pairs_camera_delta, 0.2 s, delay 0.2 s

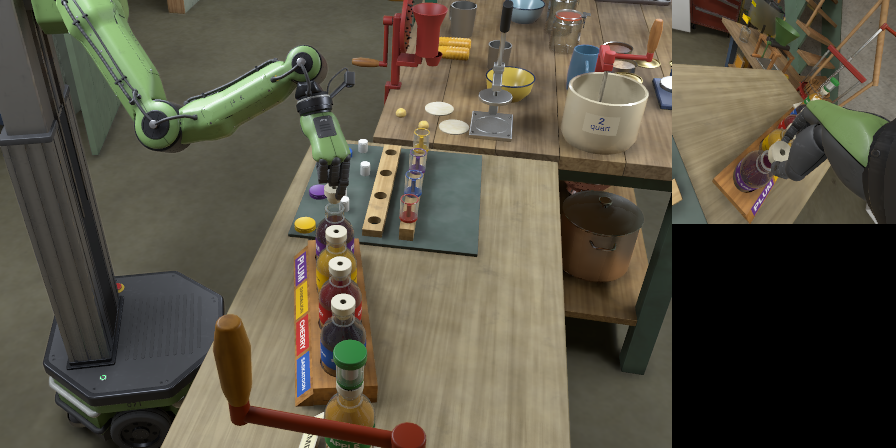R -2 -68 1333, 1 80 59, 33 56 -76, 18, tips 15 23 124, 15 68 125, 6 44 63, -10 43 56. Base. Camera 941, -1 -81 -59

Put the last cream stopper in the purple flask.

position x=+0 y=+6 z=+6 rotation rx=+0.0 ry=-0.7 rz=-0.5 grip=-15 thumb thumb_x=+1 thumb_y=+14 thumb_z=-3 index index_x=+3 index_y=-14 index_z=-4 middle middle_x=+0 middle_y=+0 middle_z=+0 ring ring_x=+0 ring_y=+0 ring_z=+0 | base forward=+0 left=+0 turn_left=+0.0
